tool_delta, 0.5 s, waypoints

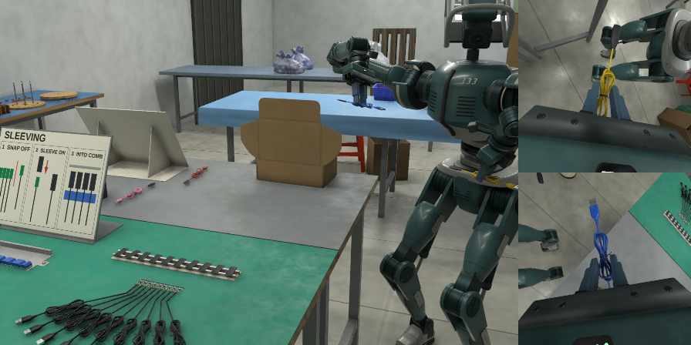R 325 305 1685, -4 82 -57, -79 -38 -48, 21. L 627 467 1392, -6 85 52, 83 -25 50, 20. Base. Camera 1436, -1 31 95, 100 2 0

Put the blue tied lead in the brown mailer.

R500500500500500500479 L499500500500500500480 B446409579
